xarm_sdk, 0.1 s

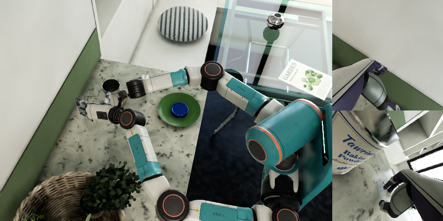R 661 -361 33, -25 -25 -93, 45 -88 12, 30, tips 15 25 122, 24 70 123, 6 70 123, -9 31 78, -18 32 70. L 783 -103 249, 51 -79 -34, -84 -55 0, 93, tips 15 10 122, 22 -103 119, 5 -104 123, -12 -106 120, -28 -101 98. Camera 358 608 1210, 12 -60 -80, -97 -23 3
right.set_servo_cartesian([660.8, -360.5, 33.4, 172.8, 19.9, 24.8])
right.set_gripper_position(270)
right.move_thumb(15.4, 25.2, 122.0)
right.move_index(24.0, 69.7, 123.1)
right.move_middle(6.3, 69.9, 122.9)
right.move_ring(-8.9, 31.4, 78.4)
right.move_little(-18.4, 32.0, 70.3)
left.set_servo_cartesian([783.1, -102.5, 249.5, 179.4, -70.2, -56.4])
left.set_gripper_position(850)
left.move_thumb(15.4, 10.0, 121.6)
left.move_index(21.7, -103.2, 119.1)
left.move_middle(4.5, -104.5, 123.0)
left.move_ring(-12.2, -105.5, 119.6)
left.move_little(-28.0, -101.5, 98.4)

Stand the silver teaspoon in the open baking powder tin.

right.set_servo_cartesian([658.2, -364.0, 36.7, 172.9, 19.9, 24.0])
right.set_gripper_position(203)
right.move_thumb(15.9, 32.3, 120.5)
right.move_index(23.5, 64.9, 122.6)
right.move_middle(6.3, 66.2, 121.9)
right.move_ring(-8.9, 30.9, 77.1)
right.move_little(-17.4, 32.3, 70.1)
left.set_servo_cartesian([783.2, -102.6, 249.4, 179.4, -70.2, -56.4])
left.move_thumb(15.2, 10.3, 121.8)
left.move_index(21.6, -102.8, 119.1)
left.move_middle(4.6, -104.6, 123.0)
left.move_ring(-12.2, -105.2, 119.7)
left.move_little(-27.9, -101.7, 98.4)
